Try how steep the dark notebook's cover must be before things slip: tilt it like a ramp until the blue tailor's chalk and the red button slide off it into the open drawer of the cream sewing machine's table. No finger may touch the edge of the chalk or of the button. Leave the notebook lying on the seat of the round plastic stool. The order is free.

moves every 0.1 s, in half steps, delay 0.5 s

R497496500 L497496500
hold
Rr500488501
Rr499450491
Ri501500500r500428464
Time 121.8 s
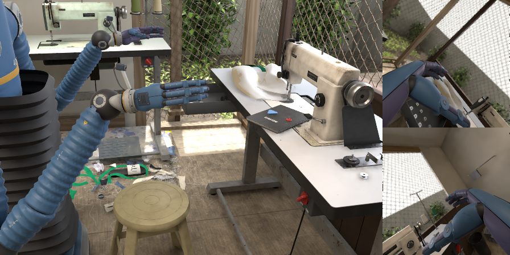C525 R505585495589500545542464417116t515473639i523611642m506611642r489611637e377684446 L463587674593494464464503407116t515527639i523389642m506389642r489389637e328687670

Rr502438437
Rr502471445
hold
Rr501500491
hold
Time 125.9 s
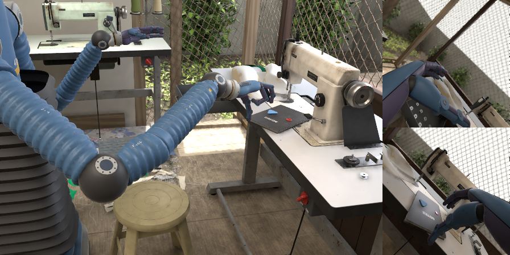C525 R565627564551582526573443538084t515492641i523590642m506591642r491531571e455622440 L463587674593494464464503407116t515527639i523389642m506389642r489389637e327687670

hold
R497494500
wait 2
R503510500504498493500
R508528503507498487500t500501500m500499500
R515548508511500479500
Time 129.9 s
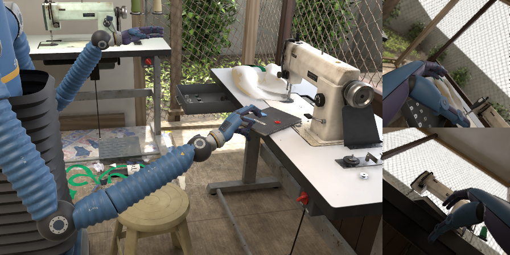C525 R561644561583523552520403512072t515495642i523583642m506583642r491531570e407683478 L463587674593494464464503407116t515527639i523389642m506389642r489389637e328687670

R504502502522494471500t500504500i500496500m500496500e526484563
R506502503521494472500t500506501i500497500m500497500e537480534
R507498502521494472500t500520502i499492498m500492498r500501497e546476514
R507498502521494472500t500502500i500498500m500498500r500501500e552472509
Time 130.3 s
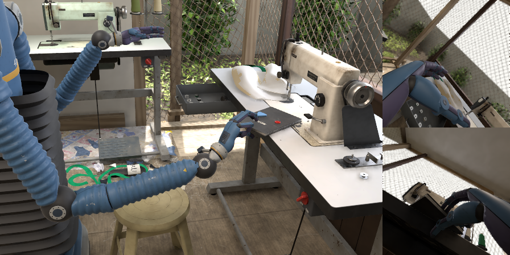C525 R561644561582497558498400498047t515510644i523572642m506572642r491531570e402687504 L463588674593494464464503407116t515527639i523389642m506389642r489389637e328687670

R506500500518496478500t500499499r500500501
R504498499512496483500t500503499i500498500m500498500r500500499
R501498501t500499500i500499501m500499501r500500501
Rt500498500r500500501
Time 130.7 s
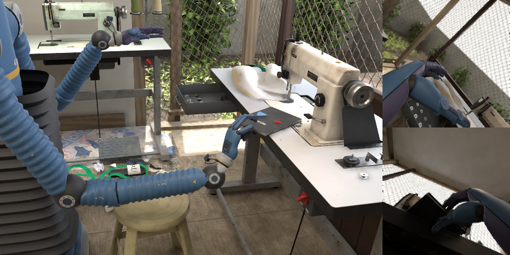C525 R562643562576471559477404482027t515523646i523565641m506565641r491532569e409683513 L463587674593494464464503407116t515527639i523389642m506389642r489389637e328687670

R499496499m500501501
hold
hold
hold
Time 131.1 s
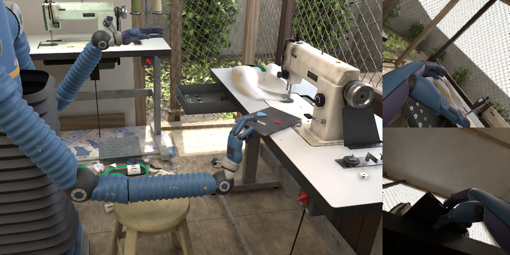C525 R563643562571459558468409475027t515522645i523564642m506564641r491532569e416679515 L463588674593494464464503407116t515527639i523389642m506389642r489389637e328687670

Rt500503500i500498500m500498500
R499498499t500505500i500496499m500497499r500500499
Rt500501500i500498500m500498500r500499500
R500496500501498499500t500502500i500496500m500496500
Rt500504500i500495500m500496500
Rm500495500
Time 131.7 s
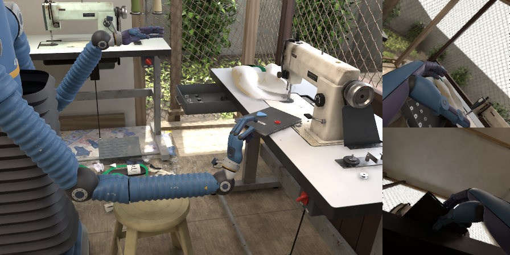C525 R563643562571460558468408475030t515519645i523564643m506564642r491532571e416679515 L463588674593493464464503407116t515527639i523389642m506389642r489389637e328687670

Rt500501500i500499500m500499500r500501500
Rt500505500i500498499m500498499r500501498
Rt501514500i499494497m500495497r500500496
Rt501524499i499490496m500491496r500500496
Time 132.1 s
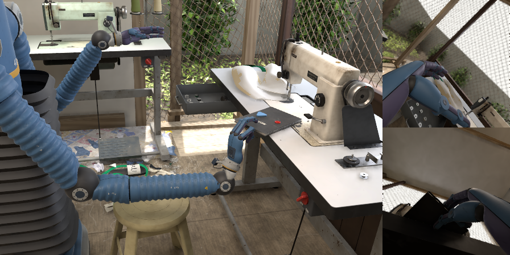C525 R563643562570459558468409474023t515521645i523560643m506560642r491531571e417679515 L463588674593494464464503407116t515527639i523389642m506389642r489389637e328687670

Rt501522499i499492497r500500496
Rt501523498i498489497m500490497r500501496
hold
R496492498i498489496m499490496r500501497
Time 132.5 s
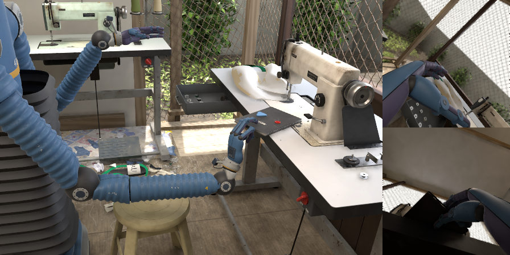C525 R563643562570459558468409474015t515526645i523556641m506556641r491532569e417679515 L463588674593494464464503407116t515527639i523389642m506389642r489389637e328687670

R496488498t502523498r500501497
R493482498r500501497
R490474495r500501497e495504489
R487468495e495506474
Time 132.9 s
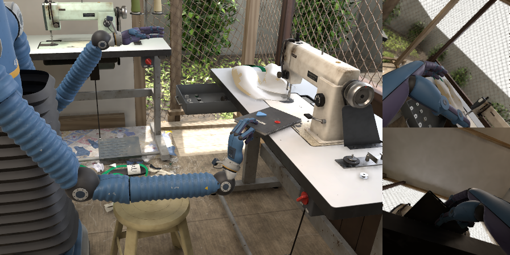C525 R563643562570459558468409474012t515528645i523554642m507554641r491532563e417679515 L463588674593493464464503407116t515527639i523389642m506389642r489389637e328687670

R487464495r500502498e498504466
R489468497e501502469
R492476497e505500476
R494486497e503498486
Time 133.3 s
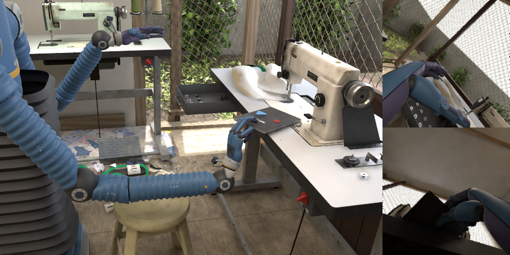C525 R561640562570460558469408475012t514527645i523554642m506554641r491534560e415680514 L463588674593494464464503407116t515527639i523389642m506389642r489389637e328687670

hold
hold
hold
hold
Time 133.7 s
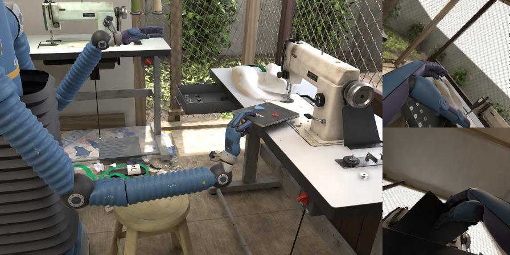C525 R559635562570460558469408475012t514527645i523554642m506554641r491535558e414681507 L463588674593494464464503407116t515527639i523389642m506389642r489389637e328687670

hold
R500494497
hold
hold
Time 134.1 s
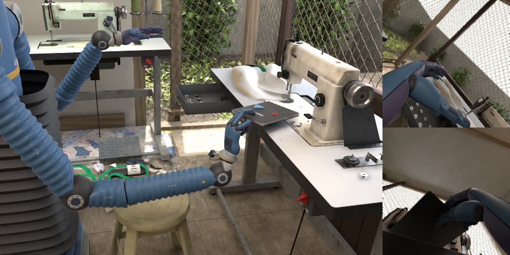C525 R559634562570460558469408475012t514527645i523554642m506555641r491535558e414681506 L463588674593494464464503407116t515527639i523389642m506389642r489389637e327687670

hold
Re507496487
Re514494459
R499494496e522490441
Re523486437
Rt503524498e526482440
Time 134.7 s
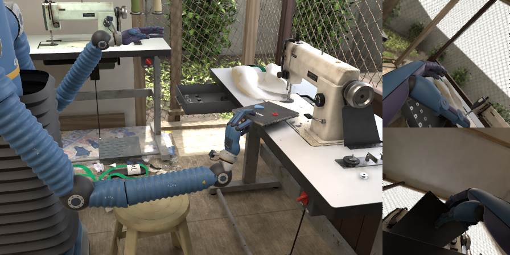C525 R559634561570460558469408475012t514527645i523554642m506555641r491535558e415681506 L463588674593494464464503407116t515527639i523389642m506389642r489389637e327687670

Re529478440
R499496499e530476441
Re531472443
Re533470447
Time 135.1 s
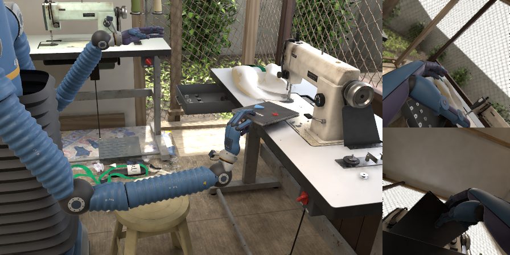C525 R559634561571460558469408475012t514527645i523554642m506555641r491535558e418680495 L463588674593494464464503407116t515527639i523389642m506389642r489389637e328687670

Re534466449
Re535464450
Re537460454
Re538458459
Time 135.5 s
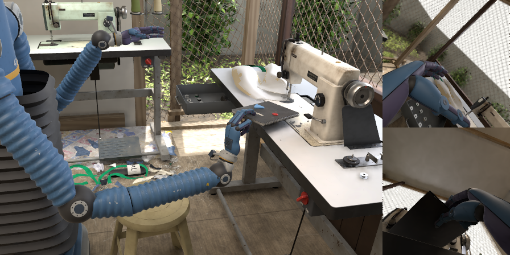C525 R559634561571460558469409474012t515527645i523554642m506554641r491535558e423675482 L463588674593494464464503407116t515527639i523389642m506389642r489389637e327687670

Re539456460
Re539454463
Re539452469
Re540448473
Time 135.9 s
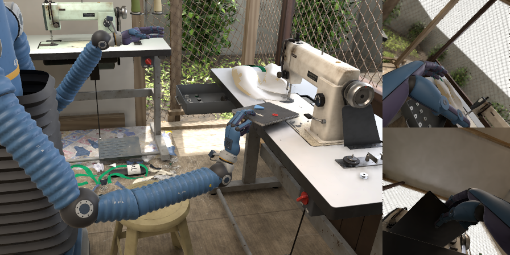C525 R559634561571460558469409474012t515527645i523554642m506554641r491535558e430668470 L463588674593494464464503407116t515527639i523389642m506389642r489389637e327687670

Re540448476
Re542446480
Re542446483
Re541444489
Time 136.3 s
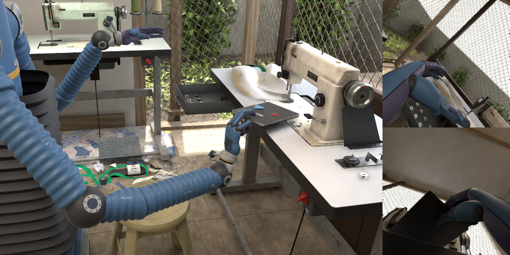C525 R559634561571460558469409474012t515527645i523554642m506554641r491535558e437658461 L463587674593494464464503407116t515527639i523389642m506389642r489389637e328687670

Re540444493
R496492504
R491492508
R481494518501502499500
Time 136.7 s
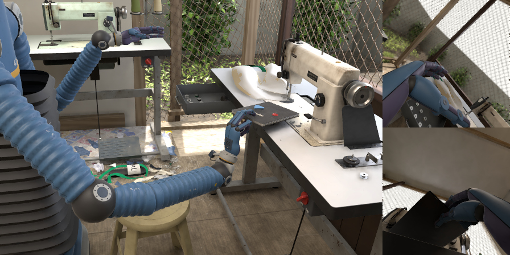C525 R559634561570459558469409474012t515527645i523554642m506554641r491535558e446647455 L463588674593494464464503407116t515527639i523389642m506389642r489389637e328687670

R474488527501504499500
R463488540501504499500
R455486548500506497500
R446486556500508497500e492520518
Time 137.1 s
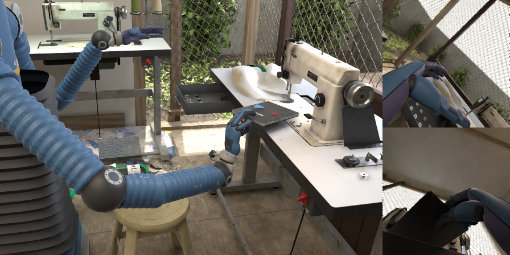C525 R559634562571460558469408474012t515527645i523554642m506554641r491535558e450640453 L463588674593494464464503407116t515527639i523389642m506389642r489389637e327687670

R441484563501508499500e492522524
R440486567501508499500e491526531
R438488569501508499500e489528535
R437488570500508497500t504524498m500491495e490530539
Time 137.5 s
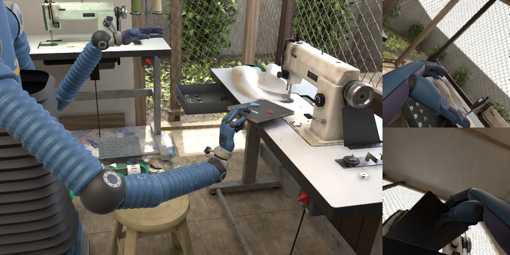C525 R553633568572460556468409475012t515527645i523554642m506554641r491535558e448643454 L463588674593494464464503407116t515527639i523389642m506389642r489389637e327687670

R435492574500508497500e489532546
R437494576501510499500e489534552
R435494580501510499500e487534559
R435498580500510497500e485536563
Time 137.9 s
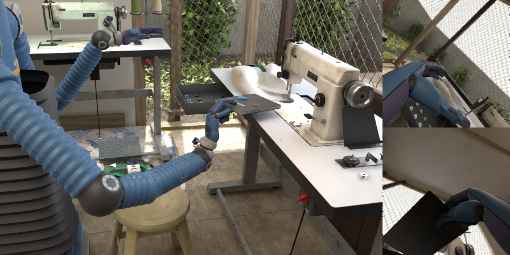C525 R541631582576460551467408478012t515527645i523554642m506554641r491535558e446648459 L463587674593494464464503407116t515527639i523389642m506389642r489389637e327687670

R435498583500510497500e484534570
R437500584501510499500e482532574
R437504584501510499500e481532579
R438506583500510497500e479530580
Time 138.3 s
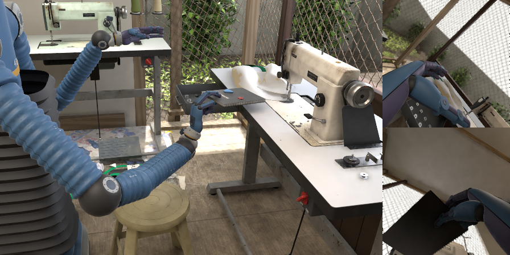C525 R526631600580460545465408481012t516527645i523554642m506554641r491535558e443655469 L463588674593494464464503407116t515527639i523389642m506389642r489389637e327687670

R439508584500508497500e483522582
R442510585501510499500e489512585
R442514585501510499500e483512587
R444514586501510499500e473516591
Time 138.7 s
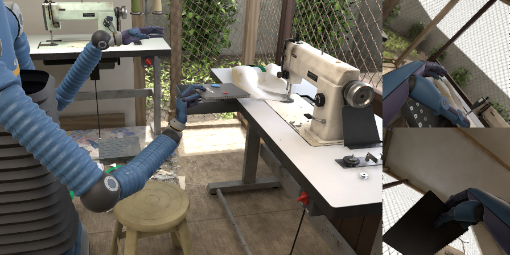C525 R515631616583460540464408483012t516527645i523554642m506554641r491535558e439663485 L463588674593493464464503407116t515527639i523389642m506389642r489389637e327687670

R445516585499510499500e467516594
R448518585499510499500e466512595
R451522585500510500500e466508598
R452522581501508501500e477496593
